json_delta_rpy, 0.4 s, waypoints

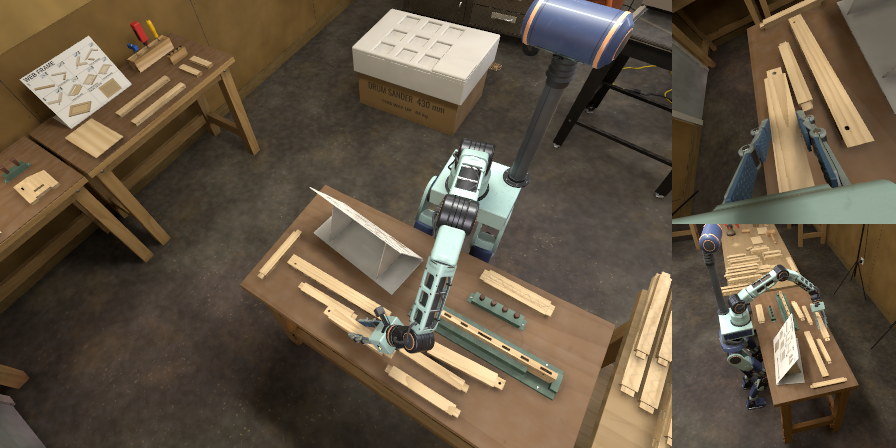R 627 -99 90, 2 -69 -72, -99 7 -10, 44. Base. Camera 943 177 1353, -42 -37 -83, -53 84 -11

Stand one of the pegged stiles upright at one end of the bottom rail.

{"arm": {"position": {"x": -44.6, "y": 126.4, "z": 44.5}, "rotation": {"roll": 10.6, "pitch": -20.7, "yaw": -10.4}, "grip": 0.25}, "base": {"forward": -0.1, "left": 0.0, "turn_left": 0.0}}
